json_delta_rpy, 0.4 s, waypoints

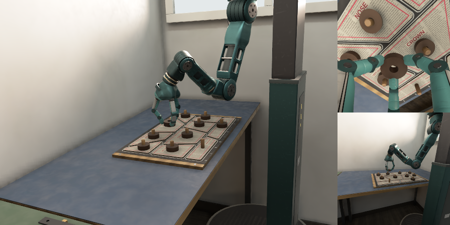R 262 359 922, 1 -1 -100, -94 -35 0, 39, tips 0 -27 152, 24 14 152, -24 14 152. Base. Camera -350 1371 1287, 50 -82 -27, -86 -50 -6

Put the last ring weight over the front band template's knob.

{"arm": {"position": {"x": -146.6, "y": 22.5, "z": -16.3}, "rotation": {"roll": 0.5, "pitch": 0.2, "yaw": 9.2}, "grip": 0.16, "thumb": {"thumb_x": 0.0, "thumb_y": 25.9, "thumb_z": -12.6}, "index": {"index_x": -33.0, "index_y": -17.0, "index_z": -20.0}, "middle": {"middle_x": 32.3, "middle_y": -18.6, "middle_z": -20.4}}}
